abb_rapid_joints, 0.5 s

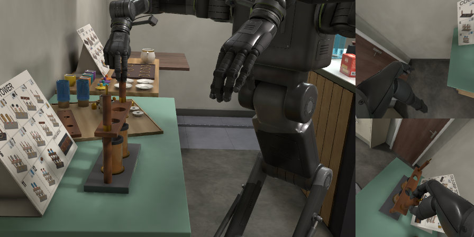R joints 91 88 -96 120 95 -49 -14, 375 -323 257, 0 0 -100, 73 68 0, 14, tips 14 32 124, 24 61 125, 6 61 124, -10 41 57, -22 41 52. L joints 114 49 -110 109 71 -66 66, 511 199 344, 0 0 -100, -100 0 0, 96, tips 15 12 123, 21 -106 124, 4 -106 125, -13 -107 122, -28 -104 102. Torso joints 377. Base. Camera 1140 632 528, -70 -65 -31, -69 72 4
T_ROB_R: MoveAbsJ [91.3,87.8,-96.3,120.3,95.5,-49.4,-13.5], vmax, fine, tool0;
T_ROB_R: g_MoveTo 13.5;
T_ROB_R: Set_thumb [13.6,32.2,123.9];
T_ROB_R: Set_index [23.7,60.7,125.0];
T_ROB_R: Set_middle [6.0,60.7,124.4];
T_ROB_R: Set_ring [-9.5,41.1,57.0];
T_ROB_R: Set_little [-21.5,40.6,52.0];
T_ROB_L: MoveAbsJ [114.1,48.6,-109.5,108.7,71.0,-65.7,65.9], vmax, fine, tool0;
T_ROB_L: g_MoveTo 96.0;
T_ROB_L: Set_thumb [15.1,12.0,123.1];
T_ROB_L: Set_index [21.1,-105.7,124.2];
T_ROB_L: Set_middle [4.0,-106.2,125.3];
T_ROB_L: Set_ring [-12.5,-106.9,121.5];
T_ROB_L: Set_little [-28.1,-104.4,102.2];
Set_torso [376.9];
Set_base [0.0,0.0,0.0];

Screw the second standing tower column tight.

T_ROB_R: MoveAbsJ [91.0,84.7,-96.9,134.6,53.7,-65.4,62.0], vmax, fine, tool0;
T_ROB_R: g_MoveTo 0.3;
T_ROB_R: Set_thumb [17.8,54.2,115.9];
T_ROB_R: Set_index [21.5,49.1,121.1];
T_ROB_R: Set_middle [6.0,52.5,120.9];
T_ROB_R: Set_ring [-10.4,42.9,55.7];
T_ROB_R: Set_little [-21.5,41.5,51.1];
T_ROB_L: MoveAbsJ [114.1,48.6,-109.5,108.8,70.9,-65.7,65.9], vmax, fine, tool0;
